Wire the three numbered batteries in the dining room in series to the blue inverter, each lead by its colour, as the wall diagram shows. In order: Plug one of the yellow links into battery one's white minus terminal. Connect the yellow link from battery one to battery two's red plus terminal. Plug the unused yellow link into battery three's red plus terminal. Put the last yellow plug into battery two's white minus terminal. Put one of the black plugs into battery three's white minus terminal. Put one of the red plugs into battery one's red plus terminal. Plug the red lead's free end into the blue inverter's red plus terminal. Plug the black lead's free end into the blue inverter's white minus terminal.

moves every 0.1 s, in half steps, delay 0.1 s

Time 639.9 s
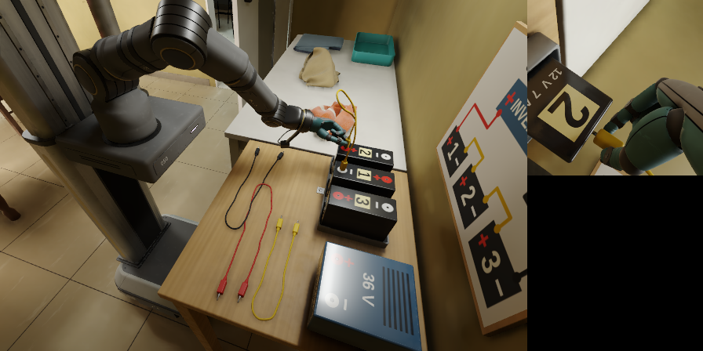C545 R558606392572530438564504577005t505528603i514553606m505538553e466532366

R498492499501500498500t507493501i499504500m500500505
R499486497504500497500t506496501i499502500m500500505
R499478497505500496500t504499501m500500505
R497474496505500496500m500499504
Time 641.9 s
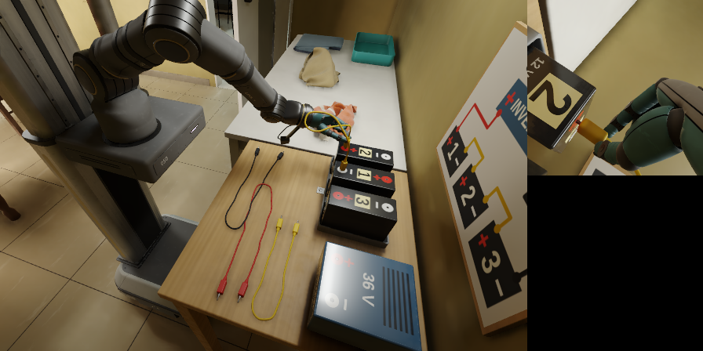C545 R557602392573530439564500577001t512529604i513549605m506537560e464529365

Rt503521491i504478490
Rt502513495i503484494m500500497
Rt502510497i502488496
Rt502512496i502485494m500500497
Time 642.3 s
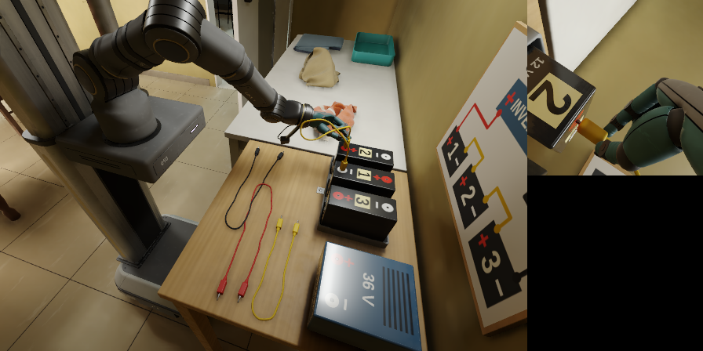C545 R557601392573530439564500577001t512529604i514549606m506537557e464529365

Rt502515495i502482493
Rt502511497i502487496m500500498
Rm500501498
hold
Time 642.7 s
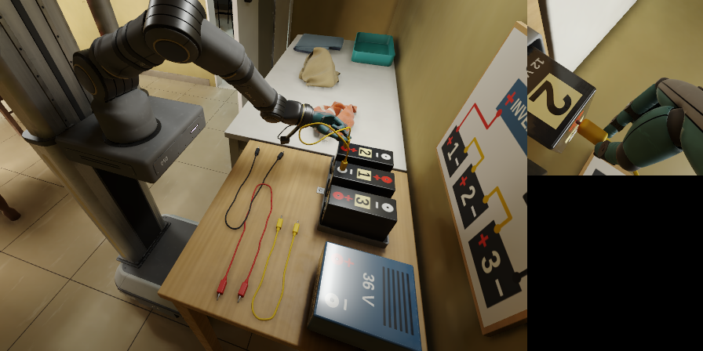C545 R557602392573530439564500577002t512529604i513549606m506537554e464529365

R501504498
R499510497t502512496i502486495
R500516496t503515494i503484493
R501520494t503517493i503482492
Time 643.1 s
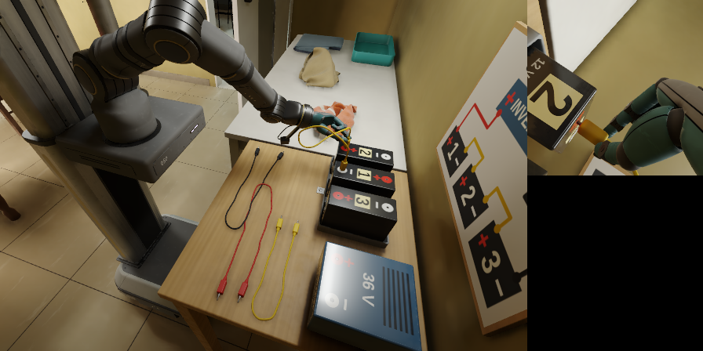C545 R557602392573529439564500577002t512529604i513549606m506538553e464529365

R499522493t504519492i504479490
R497524494t505521491i504477489
R495522497t507522491i505475488e504516493
R496522500i505474487
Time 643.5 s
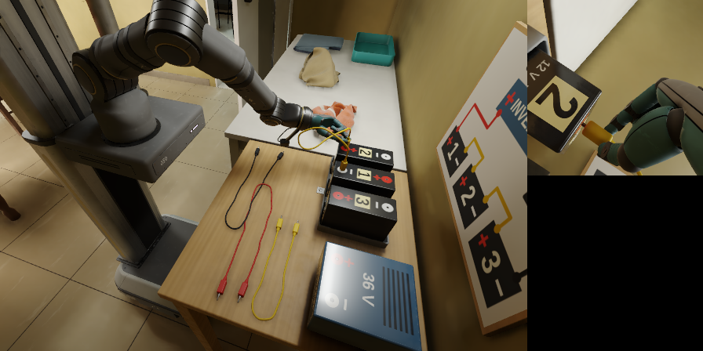C545 R557603391574529439564500577001t509530603i513550606m506538553e465530365

R498520499t507522491i505474488
R504518497
R503516495
R505514491
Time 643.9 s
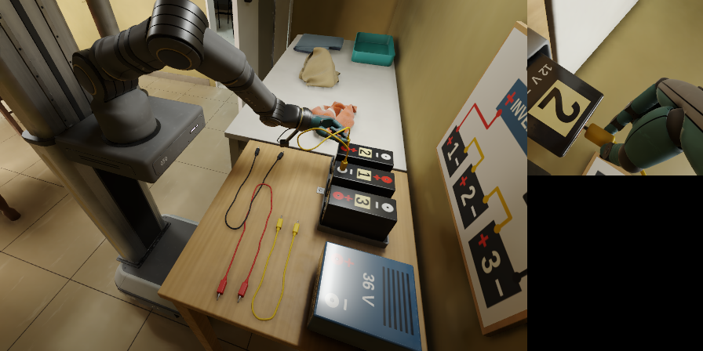C545 R557604392573529439564500577001t507531603i513550606m506538553e465532365

R502504492
R499494497
R499490497
R499488497
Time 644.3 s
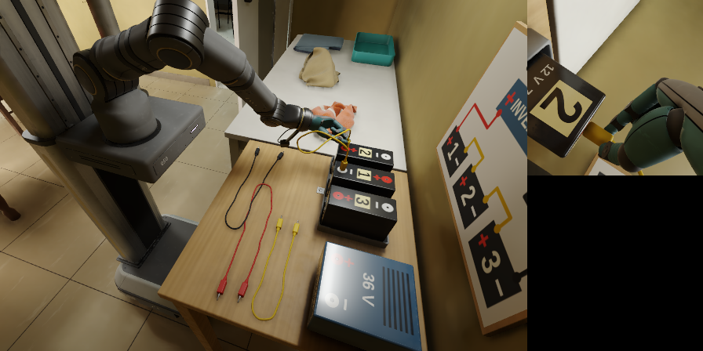C545 R557604392573530439564500577001t509530604i513550606m506538553e465531365

R499488497
Rt504522490
hold
hold
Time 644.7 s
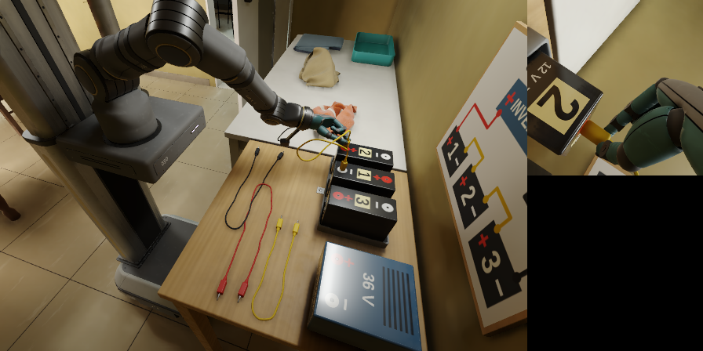C545 R557603392573530439564501577001t511530604i513549606m506538553e464530365

hold
hold
hold
Rt501523490i504477488
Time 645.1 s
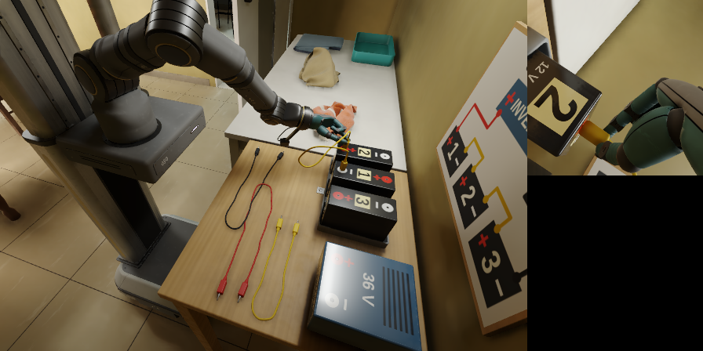C545 R557603392573530439564501577002t511529604i513548606m506538553e464530365

hold
hold
hold
hold
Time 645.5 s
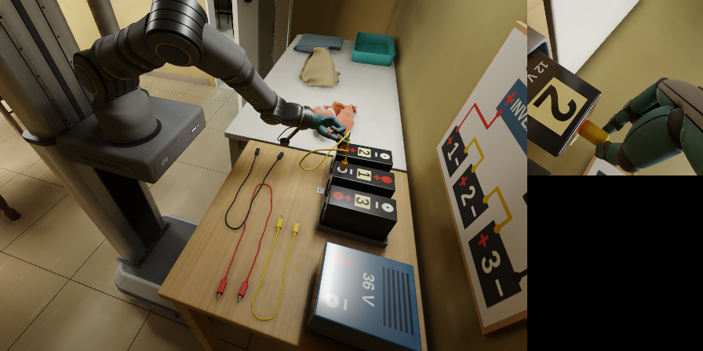C545 R557603392573530439564501577002t511529604i515548606m506538553e464530365

hold
hold
hold
hold
